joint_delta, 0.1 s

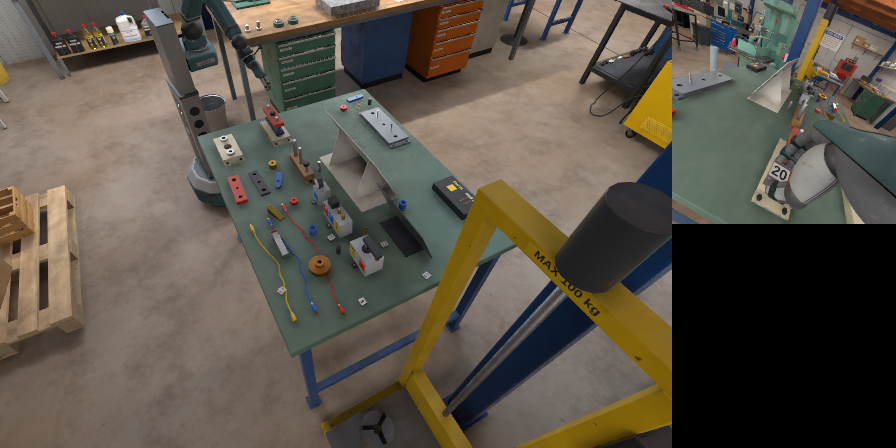R joints 77 26 108 6 30, 220 -578 200, 32 -5 -95, -18 -98 -1, 23, tips 15 27 124, 21 65 125, 5 65 125. Torso joints 719. Base. Camera -474 -2260 1226, 35 53 -77, 83 -56 0

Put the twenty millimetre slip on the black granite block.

R499500500501500486t502519494i499486495m499493497 B544500491
